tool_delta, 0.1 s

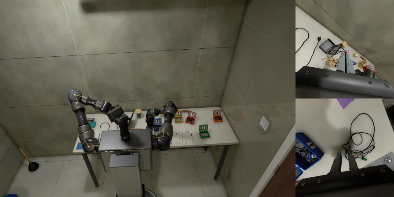R -25 1493 1313, -1 100 0, -38 0 -93, 20. L -319 1119 1299, 22 59 78, 86 -50 14, 2. Base. Camera 2318, -2 61 79, 100 4 0

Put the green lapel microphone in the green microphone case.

R500500482 L500500500500500500501 B500500500
